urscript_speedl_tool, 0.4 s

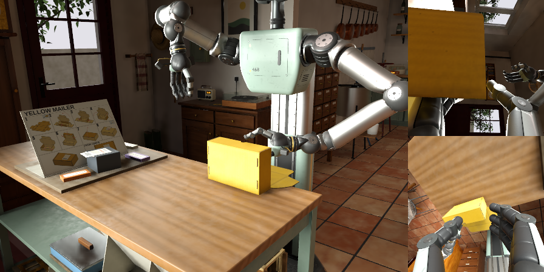R -72 157 1259, 16 98 -13, -47 19 86, 50, tips 0 -34 145, 23 33 147, 0 33 147, -23 33 147. L 157 349 1204, -100 -2 -2, 2 -100 1, 40, tips 0 30 145, 23 -28 146, 0 -28 147, -23 -28 147. Base. Camera 510, -1 25 97, 100 3 0

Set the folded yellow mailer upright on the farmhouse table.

speedl(in_tool([-0.001, 0.000, 0.000, 0.00, 0.00, 0.00]), a=5) # right
rq_move(153) # right
set_thumb([0.000, 0.000, 0.000]) # right
set_index([0.000, 0.000, 0.000]) # right
set_middle([0.000, 0.000, 0.000]) # right
set_ring([0.000, 0.000, 0.000]) # right
speedl(in_tool([-0.001, 0.000, 0.017, 0.00, 0.00, 0.00]), a=5) # left
rq_move(176) # left
set_thumb([0.000, -0.003, -0.001]) # left
set_index([0.000, 0.002, 0.000]) # left
set_middle([0.000, 0.003, 0.000]) # left
set_ring([0.000, 0.002, 0.000]) # left
set_base([0.000, 0.000, 0.000])
